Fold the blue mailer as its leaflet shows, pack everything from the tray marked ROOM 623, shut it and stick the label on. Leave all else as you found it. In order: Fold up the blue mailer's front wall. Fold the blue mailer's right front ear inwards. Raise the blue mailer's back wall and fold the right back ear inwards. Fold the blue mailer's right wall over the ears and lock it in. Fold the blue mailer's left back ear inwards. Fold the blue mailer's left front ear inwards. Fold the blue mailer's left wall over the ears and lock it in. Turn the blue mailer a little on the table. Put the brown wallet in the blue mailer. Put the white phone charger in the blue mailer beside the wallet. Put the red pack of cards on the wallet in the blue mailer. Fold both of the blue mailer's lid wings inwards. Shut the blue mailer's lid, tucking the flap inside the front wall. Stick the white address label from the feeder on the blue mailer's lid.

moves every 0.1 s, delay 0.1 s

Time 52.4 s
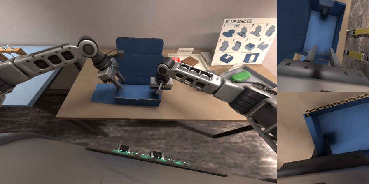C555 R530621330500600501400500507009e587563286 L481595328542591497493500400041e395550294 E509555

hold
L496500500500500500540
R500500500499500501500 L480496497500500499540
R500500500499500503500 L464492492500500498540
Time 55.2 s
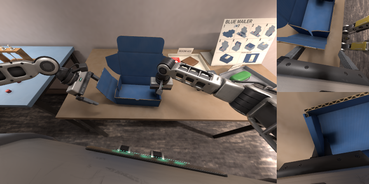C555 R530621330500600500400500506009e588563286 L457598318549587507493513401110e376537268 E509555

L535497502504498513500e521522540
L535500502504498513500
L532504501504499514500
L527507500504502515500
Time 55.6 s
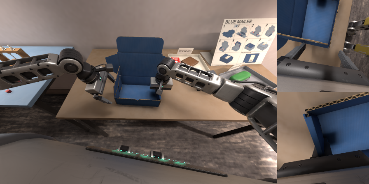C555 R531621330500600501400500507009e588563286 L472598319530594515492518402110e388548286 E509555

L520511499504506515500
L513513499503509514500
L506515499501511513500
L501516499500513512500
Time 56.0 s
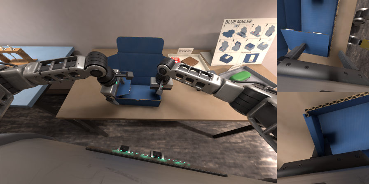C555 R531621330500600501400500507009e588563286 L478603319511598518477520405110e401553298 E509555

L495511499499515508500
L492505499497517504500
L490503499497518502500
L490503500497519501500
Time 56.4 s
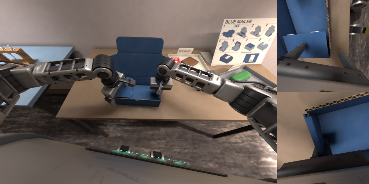C555 R530621330500600501400500506009e588563286 L476605319507599514453516413110e401553298 E509555

L492503501497519501500e493491497
L493503503497518502500
L493503505497518502500
L494503505497518502500
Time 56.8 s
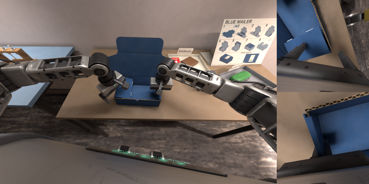C555 R530622330500600501400500506009e587563286 L472606321508599508428511432110e399550297 E509555

L494503505498518502500
L495503505498518502500
L495504507498518502500
L497505509498518503500
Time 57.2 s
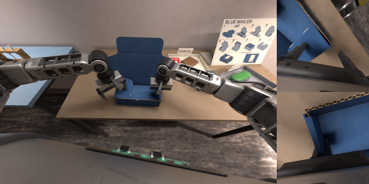C555 R530622330500600501400500506009e587563286 L470607323507600504413508451110e398549297 E509555

L498505511499518503500
L499506512499518503500
L499507513500517503500
L499507513500517503500
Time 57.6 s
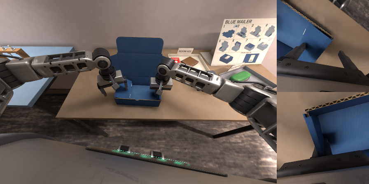C555 R530622330500600501400500506009e587563286 L470609328504600501403504477110e401549300 E509555

L499506514499518503500
L500507514499517503500
L501517511500514502500
L502524507500510502500e508506504
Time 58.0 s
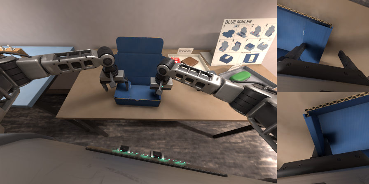C555 R530622330500600501400500506009e587563286 L470613333501600500400501503110e405550302 E509555

L501518503e506504503
Le502501501
hold
hold
L500501500
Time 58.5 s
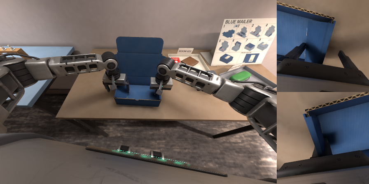C555 R530621330500600501400500507009e587563286 L471618334500600500400500507110e407551303 E509555

hold
hold
R499500499
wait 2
R500500500
hold
L500501500500500500460
L501501500500500500460
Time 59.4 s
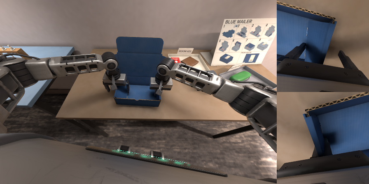C555 R530621330500600501400500507009e587563286 L471618334500600500400500506110e407551303 E509555

L501501500500500500460
L501501500500500500460
L501501500500500500460
L497501501500500502465
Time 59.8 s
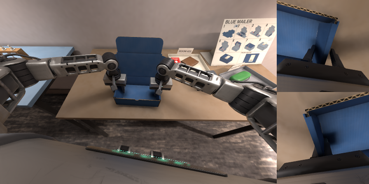C555 R529621330499600500400499506009e587563286 L473618334502600500400502507027e407551303 E509555

hold
hold
hold
L500506500500500500497
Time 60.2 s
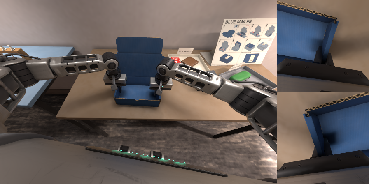C555 R530621330500600501400500507009e587563286 L471618334500600500400500507009e407551303 E509555

L500510500
L500514500
L500518500
L500521499
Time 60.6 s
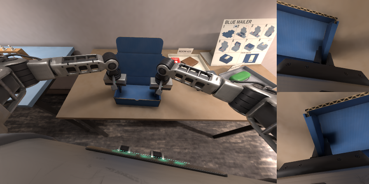C555 R530622330500600501400500507009e587563287 L472619335500600500400500507010e407552304 E509555

L500523499
hold
hold
L500515498
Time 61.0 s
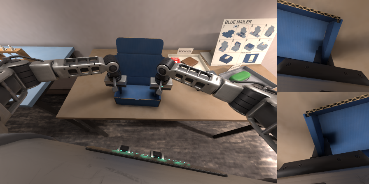C555 R530622330500600501400500507009e587563286 L472621335500600501400500507009e408553304 E509555

hold
R500498501 L500512498
R500489500 L500502499499500500500
R500479500 L500488500500500500500
R499470501 L499470501
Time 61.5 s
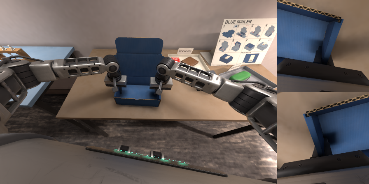C555 R531619329502600500400502507009e587561287 L472620334502600501400502507009e407552303 E509555

R499469500 L499463500
R500480500 L500476500
R500493500
L500499500
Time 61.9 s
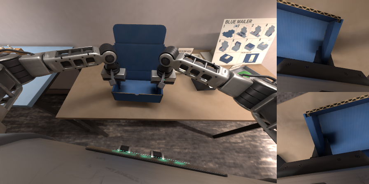C555 R530609330500600501400500507009e589558288 L472608335500600501400500507009e406548304 E509555

hold
L500500500
B500500503
B500500509
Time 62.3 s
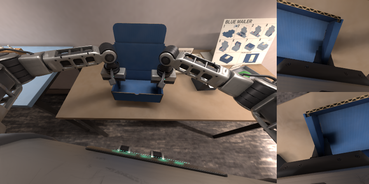C555 R530609330500600500400500507009e589558287 L472608335500600501400500507009e406548304 E509555

B500500516
B500500522
B500500528
R499501500 L499500500 B501500534
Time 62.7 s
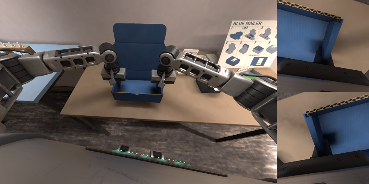C555 R530609330500600500400500507009e589558288 L472608335500600501400500507009e406548304 E509555

B501500540
B501500545
B500500550
B500500555
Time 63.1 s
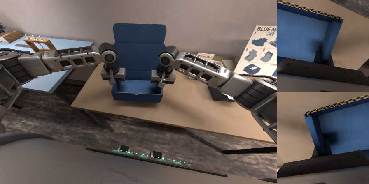C555 R530609330500600500400500507009e588558288 L471609335500600501400500507009e406548304 E509555

B501500560
B501500565
L500500500 B501500569
B501500572
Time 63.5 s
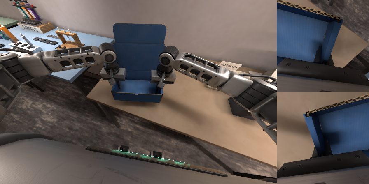C555 R530609330500600500400500507009e588558288 L471609335500600501400500507009e406548304 E509555

B501500574
B500500577
R499500500 L499500500 B500500580
B501500581
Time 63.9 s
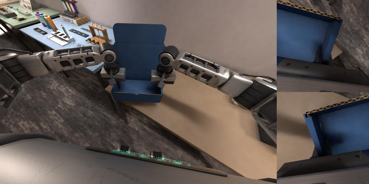C555 R530609330500600500400500507009e588558288 L471609335500600501400500507009e406548304 E509555

R500500500 B501500582
B501500583
B501500584
B501500583
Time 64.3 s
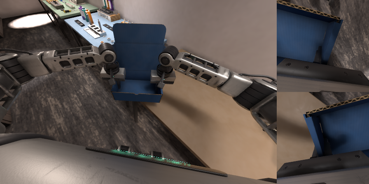C555 R530609330500600500400500507009e588558288 L471609335500600501400500507009e406548303 E509555

B501500582
B501500581
B501500580
B501500578
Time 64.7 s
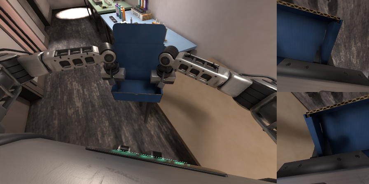C555 R530609330500600500400500507009e588558288 L471609335500600501400500507009e406548303 E509555

B501500575
B501500571
B501501568
B501501564
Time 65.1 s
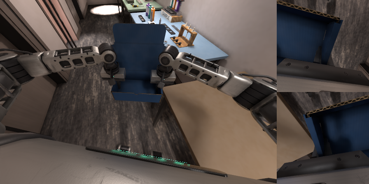C555 R530609330500600500400500507009e588558288 L471609335500600501400500507009e406548303 E509555

B500500560
L501499500 B500500555
B500500550
R501500500 B501500545
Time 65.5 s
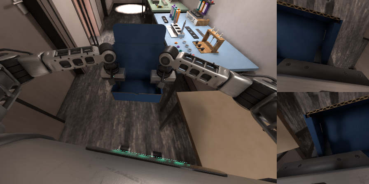C555 R530609330500600500400500507009e588558288 L471608335500600501400500507009e406548304 E509555

B501500539
B500500533
B500500527
L500500500 B500500522
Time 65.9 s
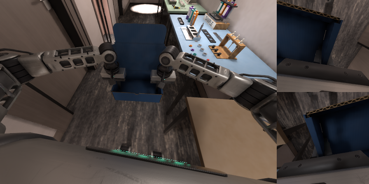C555 R530609330500600500400500507009e589558288 L471608335500600501400500507009e406548304 E509555

B500500516
R501500499 L501500500 B500500509
R501500499 B499500503
B493500499
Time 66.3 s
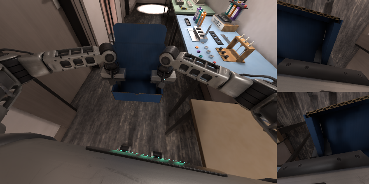C555 R530609330500600500400500507009e589558287 L472609334500600501400500507009e406548304 E509555

B482500498
B470500497
B460500497
B451500496
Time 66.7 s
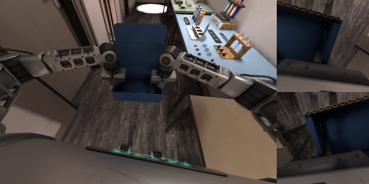C555 R530609330500600500400500507009e589558287 L472609334500600501400500507009e406548304 E509555

B444500496
B439500495
B437500495
B436500495
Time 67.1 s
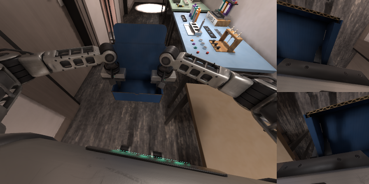C555 R530609330500600500400500507009e589558288 L472609335500600501400500507009e406548304 E509555

B437501495
B440501495
B445500495
B452500496
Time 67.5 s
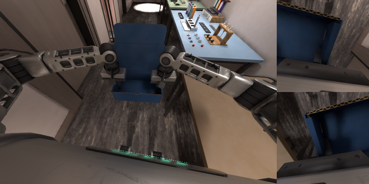C555 R530609330500600501400500507009e589558288 L472608335500600501400500507009e406548304 E509555

B460500497
B470500498
B481500498
B492500499
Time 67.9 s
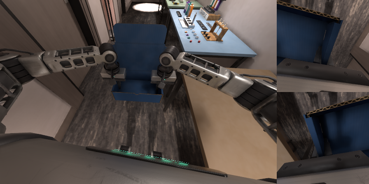C555 R530609330500600501400500507009e589558288 L472608335500600501400500507009e406548304 E509555

hold
hold
L500500500 B500500497
B503500487
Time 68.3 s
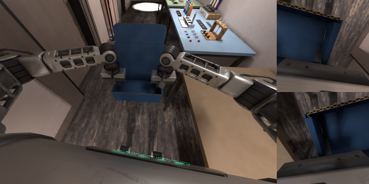C555 R530609330500600500400500507009e589558288 L472609335500600501400500507009e406548303 E509555

B508500472
B513499457
L502500501 B517499446
R502500500 B520499437
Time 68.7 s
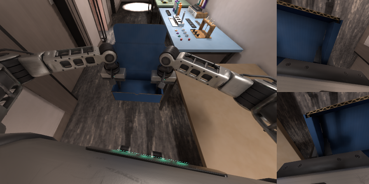C555 R530609330500600500400500507009e589558288 L472609335500600501400500507009e406548304 E509555

R501500500 B522499432
B522499430
B521498432
B519498437
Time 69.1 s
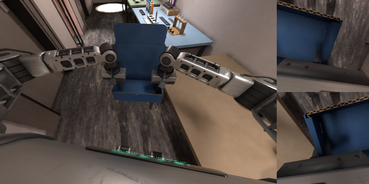C555 R531609330500600500400500507009e587558288 L472609335500600501400500507009e404548301 E509555

B517499446
B513500458
L499500500 B509500472
R499499499 B504500487
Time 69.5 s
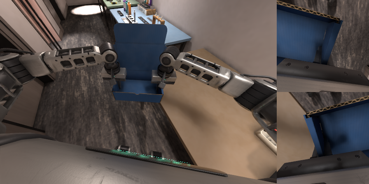C555 R530609330500600500400500507009e589558287 L472609334500600501400500507009e406548304 E509555

R498499500 L498500499 B502500492
B502500482
R501500500 L501500500 B505500466
B508500451
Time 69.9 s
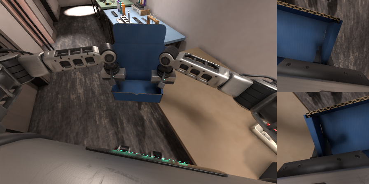C555 R530609330500600500400500507009e589558288 L472609335500600501400500507009e406548304 E509555

B510499441
B511499434
L501499500 B511499431
R501500500 B511500433
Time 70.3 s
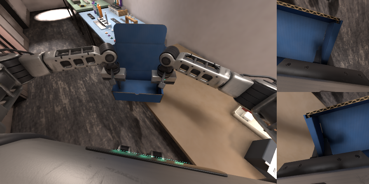C555 R530609330500600500400500507009e589558287 L472609334500600501400500507009e406548304 E509555

B510500438
B508500447
B506499460
R499499499 L499500500 B504499475
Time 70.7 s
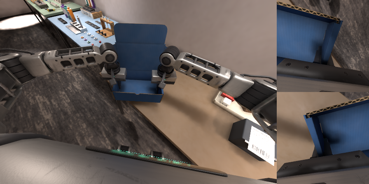C555 R530609330500600500400500507009e589558287 L472608334500600501400500507009e406548304 E509555

B502500490
R498500500 L498500500
hold
hold
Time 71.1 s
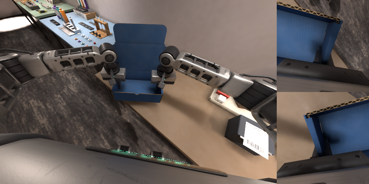C555 R530609330500600500400500507009e589558288 L472609335500600501400500507009e406548304 E509555

hold
hold
hold
R517505506500501500500 L518505509500501500500
R535510512500503500500 L536510518500503500500
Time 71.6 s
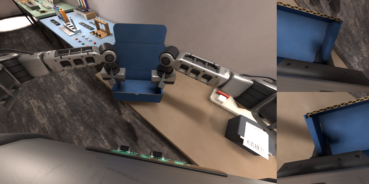C555 R531609330500600500400500507009e590558287 L472609335500600501400500507009e409549305 E509555

R542513515500504500500 L543512522500503500500
R541512515500504500500 L542512522501503500500
R540512514500504499500 L541512521501504500500
R538513513500504499500 L539513520501503500500
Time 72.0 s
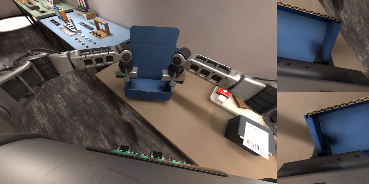C555 R549615336500600500401500512009e598558282 L491614344500600501401500512009e429553313 E509555

R526515509 L526516514501502499500
R511516504 L512517506501501499500
R502511501 L502511502
R500504500
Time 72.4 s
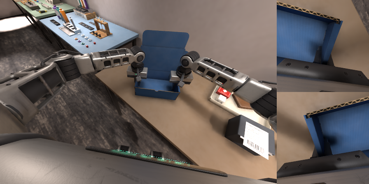C555 R558621340500600500401500515009e599560280 L500621349500600501401500515009e438555313 E509555

L500500500
hold
R500501499500500500540 L500500500500500500531
R500500499500500500540
R500495500500500500540 L500495500
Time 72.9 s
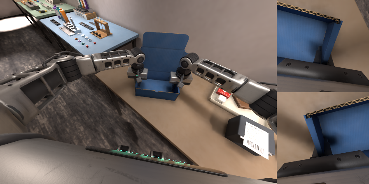C555 R558622339500600501401500515036e599560280 L500621349500600501401500515032e438556313 E509555

R500477501500500500540 L500477500e496487504
R500459500500500500540 L500458500e494478507
R502450499500500500522e509478504 L499450501500502500500
R506453498500498500500e509477503 L498451502500504500500
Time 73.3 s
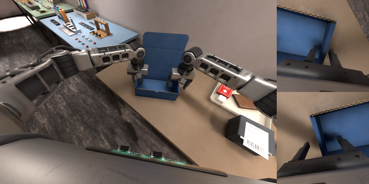C555 R558609339500600501401500515106e602554281 L500608349500600501401500516040e436548316 E509555

R519470496500491500500 L495463505501509499500
R534489492499485500500 L493476507501515498500
R541500491499482500500 L492484509501518498500
R541503491500482500500 L492486510502519498500
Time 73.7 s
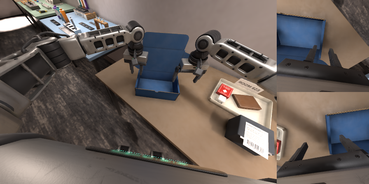C555 R569598337500600501400500499107e610549276 L498594352503600503405502532040e432542316 E509555

R540503490500482500500 L492487509502518497500
R541502490500482500500 L491488509502518497500
R541502491500482500500 L491488509502518498500
R541503491500482500500 L492487509502518498500
